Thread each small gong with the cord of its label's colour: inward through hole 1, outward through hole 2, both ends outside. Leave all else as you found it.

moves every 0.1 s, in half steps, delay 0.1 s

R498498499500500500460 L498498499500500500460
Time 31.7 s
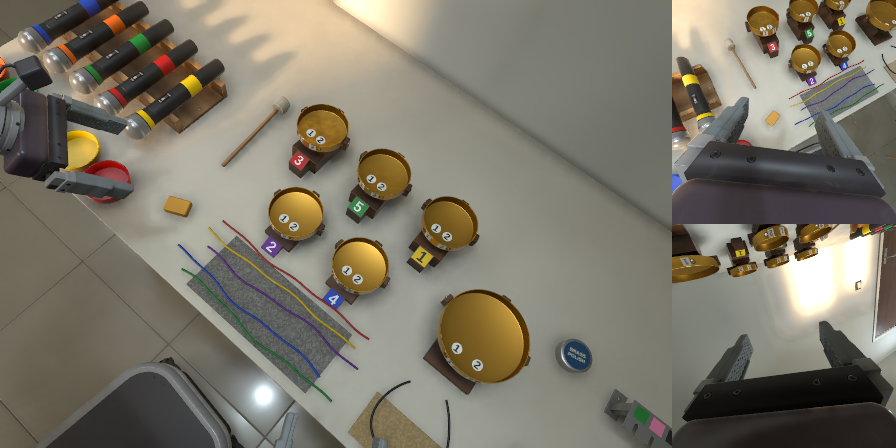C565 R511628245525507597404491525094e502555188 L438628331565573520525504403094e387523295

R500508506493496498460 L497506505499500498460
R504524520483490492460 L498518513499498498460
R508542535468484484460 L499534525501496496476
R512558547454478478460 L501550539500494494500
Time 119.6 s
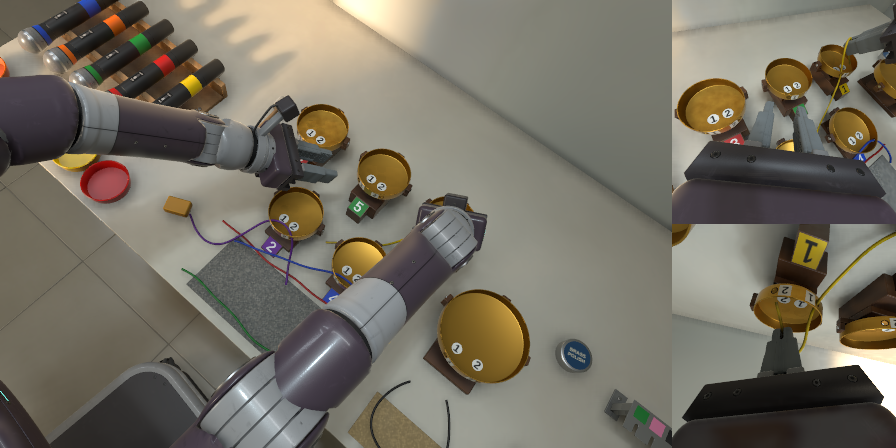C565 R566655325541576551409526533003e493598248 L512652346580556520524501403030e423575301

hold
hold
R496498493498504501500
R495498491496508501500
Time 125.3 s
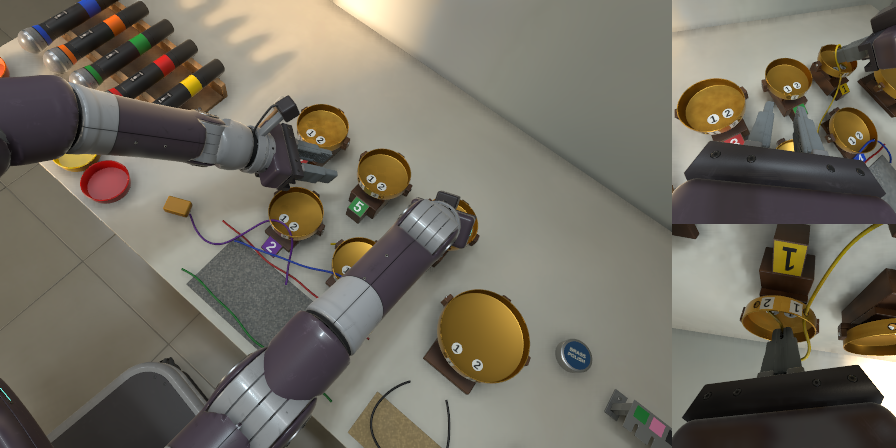C565 R565661327544577545413524543003e491615251 L512652346580556520524501403030e423575301

hold
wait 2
Re502470499 Le502506501
R496494493
R495488489
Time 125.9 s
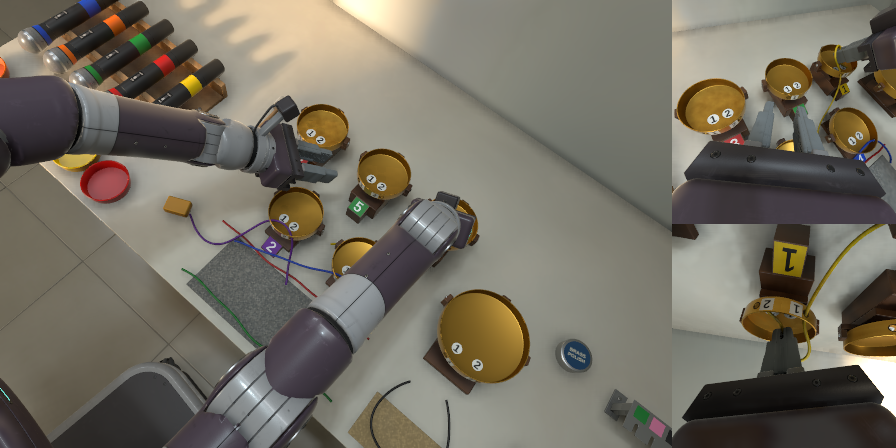C565 R565661327544577545413524543003e491612251 L512652346580556520524500403030e423575301

R492488488
R490488488
R493492492
hold
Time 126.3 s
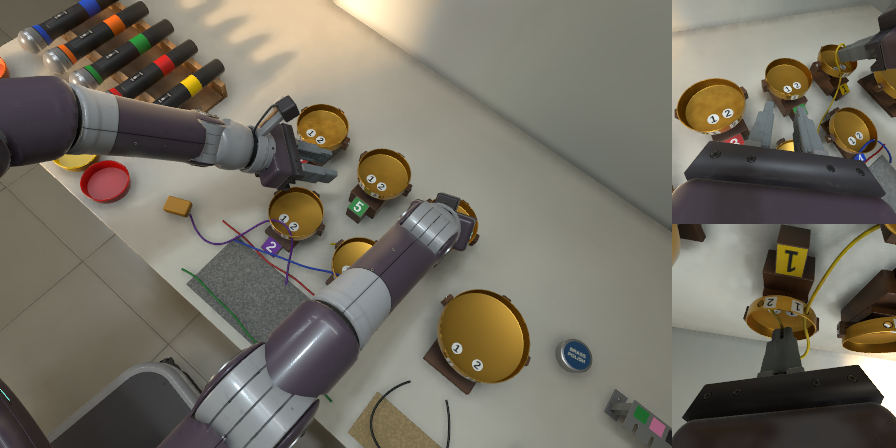C565 R564659326545577545413525543003e491600250 L512652346580556520524501403030e423575301

R497498497
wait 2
R499496496
R501494496
R503494497
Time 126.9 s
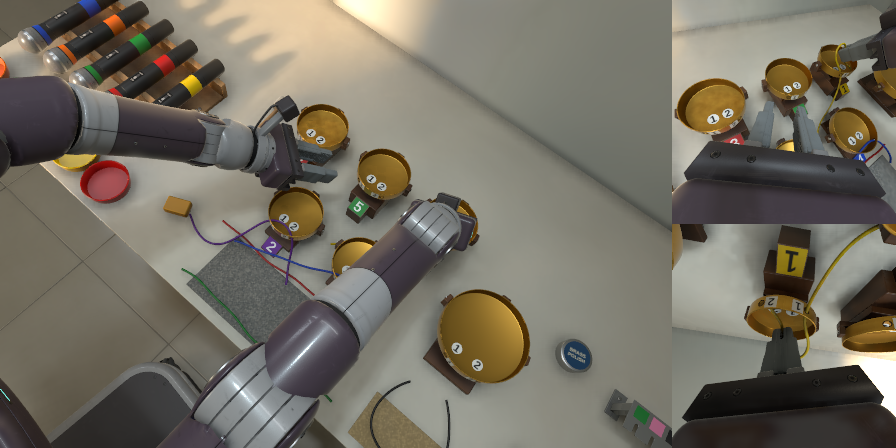C565 R564659325544577545413524543003e491600250 L512652346580556520524501403030e423575301

R501494498
R499494496
R497496497
hold
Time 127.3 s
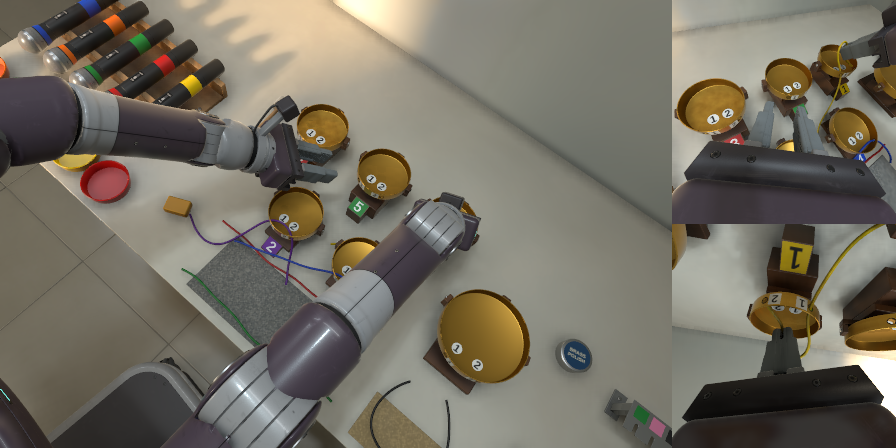C565 R565658325544577545413524543003e491602250 L512652346580556520524501403030e423575301

hold
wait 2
R494498495
R494498493
R493498490
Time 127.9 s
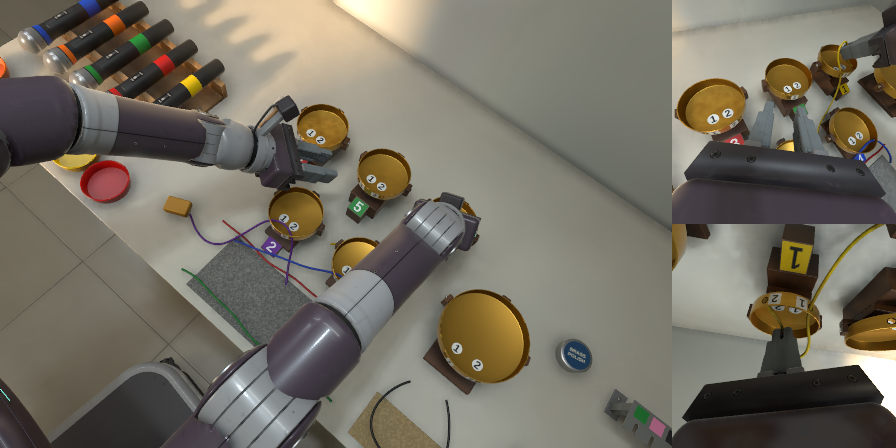C565 R565658325544577545413524543003e491601250 L512652346580556520524501403030e423575301

R494498487
R496500487
R498502486
R497506484
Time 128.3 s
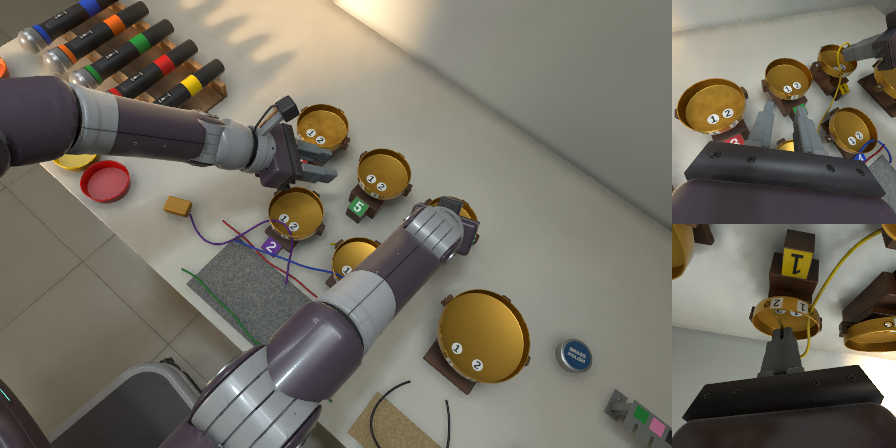C565 R564658323545577545413525543003e491596249 L512652346580556520524501403030e423575301

R497506484
R499508484
R499508484
R500506487
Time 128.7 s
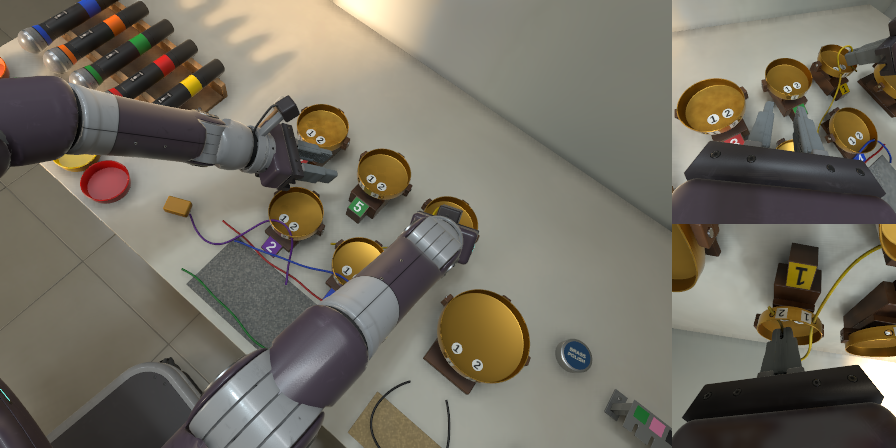C565 R564660321544577545413524543003e492593247 L512652346580556520524501403030e423575301

R500504492
hold
R497498497
hold
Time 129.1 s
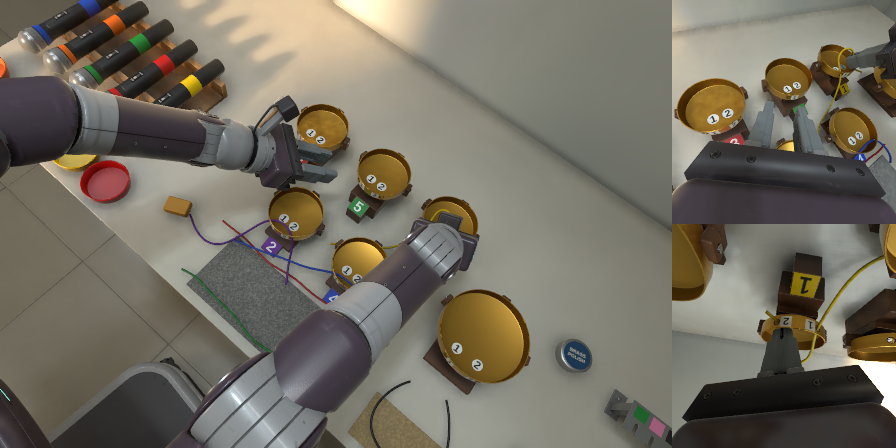C565 R565662319544577545413524543003e492593247 L512652346580556520524501403030e423575301

hold
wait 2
R498498501
hold
hold
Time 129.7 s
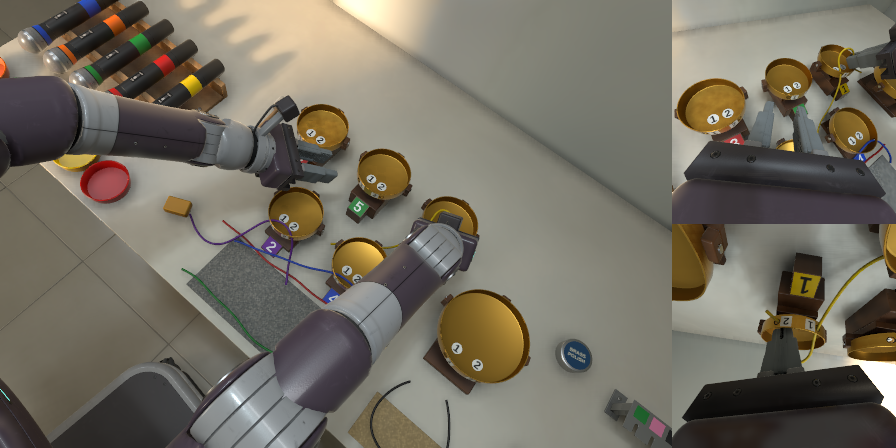C565 R565662319544577545413524543003e492593247 L512652346580556520524501403030e423575301

hold
R498498499500500500510
hold
hold
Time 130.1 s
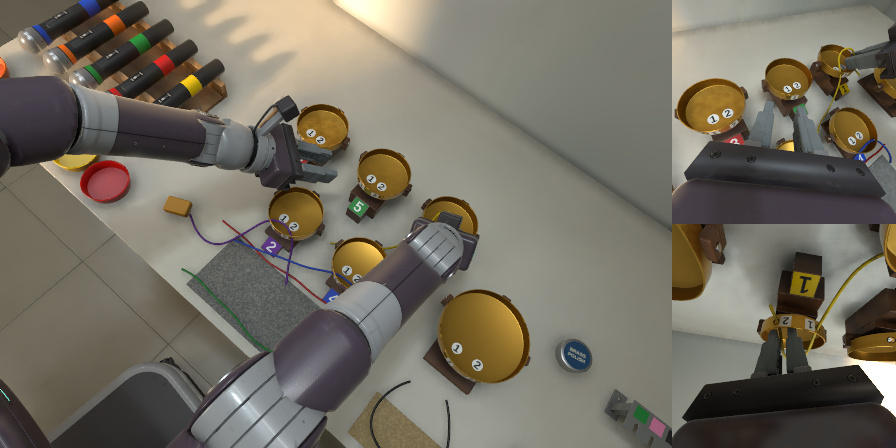C565 R565662319544577545413524543013e492593247 L512652346580556520524501403030e423575301

hold
R497494497
R497488497
R498482492500492500500
R499478488499482502500
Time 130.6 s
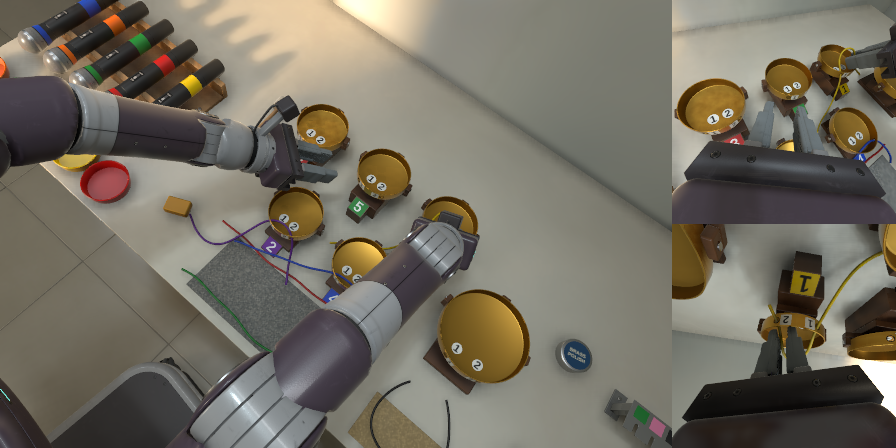C565 R565661319544577545413524543013e492592247 L512652346580556520524501403030e423575301

R499480482497470505500
R502486479498462507500
R501492481500462506500
R500496485501468504500
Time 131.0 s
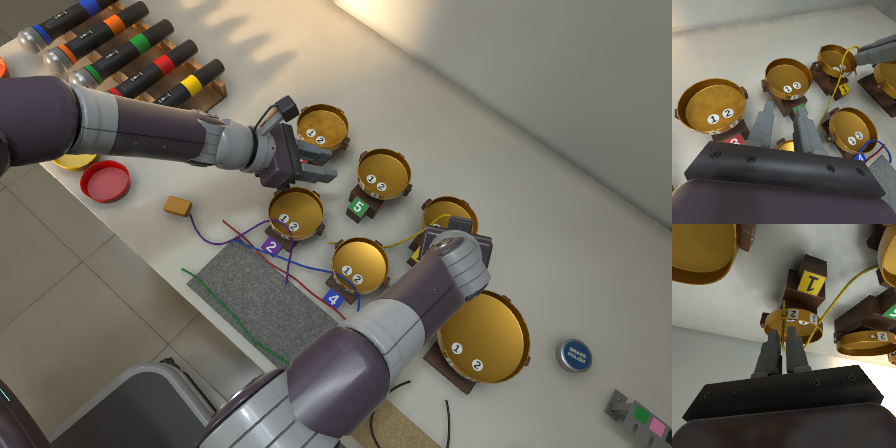C565 R565657315530580553405521521013e497593241 L512652346580556520524501403030e423575301

R499496490502480501500
hold
hold
hold
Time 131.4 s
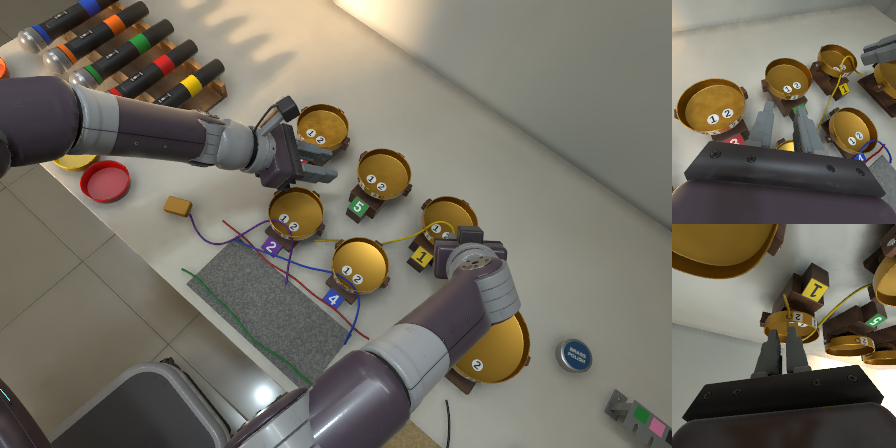C565 R566657314522579557403520510013e499595240 L512652346580556520524501403030e423575301

hold
hold
hold
R496502493496496493503
R496508487490490486500
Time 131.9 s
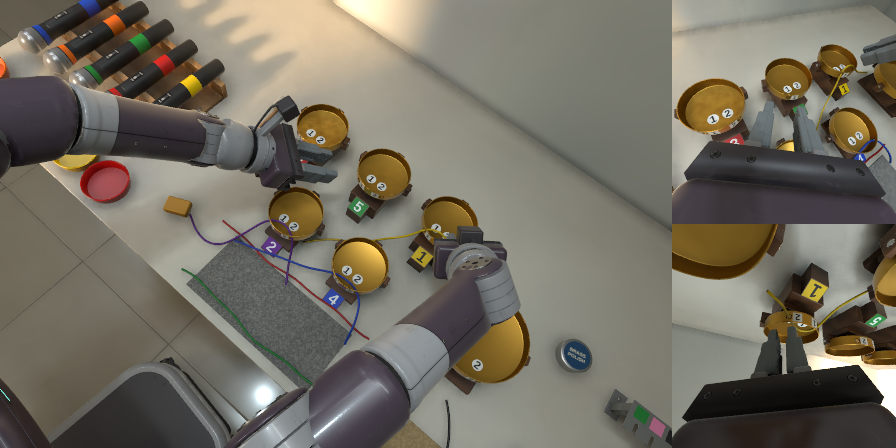C565 R566657314522579557403520510013e499595240 L512652346580556520524501403030e423575301

R498514478483482476500
R497518470478478467500
R498522471478476467500
R500522477479480473500
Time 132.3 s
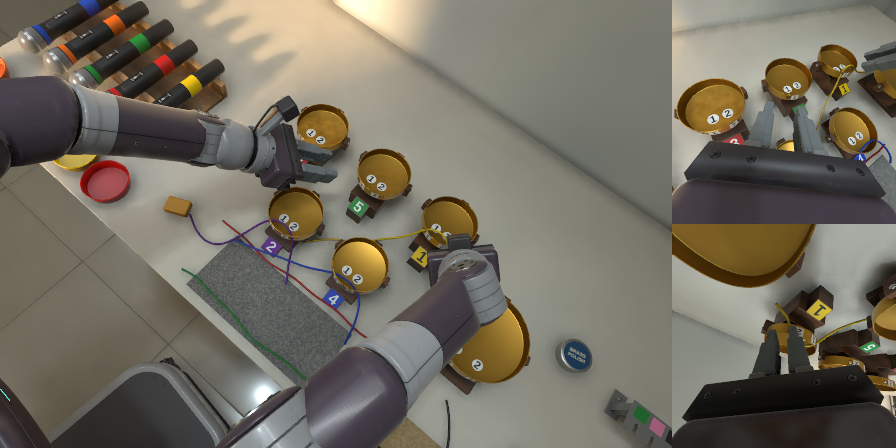C565 R566660310529581550407537495016e497589240 L512652346580556520524501403030e423575301

R500522487486488481500
R501522498493494490500
R504520505497498497500
R504516507
